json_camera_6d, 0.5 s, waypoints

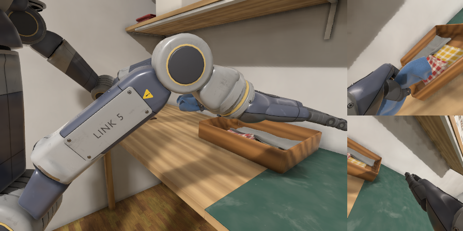R 181 63 326, 36 87 33, 90 -42 11, 28, tips 55 104 74, 27 144 97, 4 150 106, -17 145 98, -40 123 85. L 125 -34 758, 10 90 42, -84 30 -45, 5, tips 15 -36 125, 21 -57 126, 4 -56 125, -13 -51 122, -27 -52 110. Base. Camera 1070, 1 -96 -27
{"right": {"position": [0.181, 0.063, 0.326], "rotation": [-0.233, -0.263, 0.936, 0.902, -0.418, 0.107], "gripper": 0.028, "thumb": [0.055, 0.104, 0.074], "index": [0.027, 0.144, 0.097], "middle": [0.004, 0.150, 0.106], "ring": [-0.017, 0.145, 0.098], "little": [-0.040, 0.123, 0.085]}, "left": {"position": [0.125, -0.034, 0.758], "rotation": [0.529, 0.310, -0.790, -0.843, 0.303, -0.445], "gripper": 0.005, "thumb": [0.015, -0.036, 0.125], "index": [0.021, -0.057, 0.126], "middle": [0.004, -0.056, 0.125], "ring": [-0.013, -0.051, 0.122], "little": [-0.027, -0.052, 0.110]}, "base": [0.000, 0.000, 0.000]}

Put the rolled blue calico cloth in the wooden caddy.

{"right": {"position": [0.181, 0.063, 0.326], "rotation": [-0.233, -0.262, 0.936, 0.902, -0.419, 0.107], "gripper": 0.028, "thumb": [0.056, 0.104, 0.074], "index": [0.027, 0.144, 0.097], "middle": [0.004, 0.153, 0.102], "ring": [-0.017, 0.145, 0.098], "little": [-0.040, 0.124, 0.085]}, "left": {"position": [0.125, -0.035, 0.758], "rotation": [0.529, 0.310, -0.790, -0.843, 0.303, -0.445], "gripper": 0.000, "thumb": [0.015, -0.039, 0.124], "index": [0.020, -0.055, 0.126], "middle": [0.004, -0.055, 0.125], "ring": [-0.013, -0.050, 0.122], "little": [-0.027, -0.053, 0.110]}, "base": [0.005, -0.005, -0.004]}
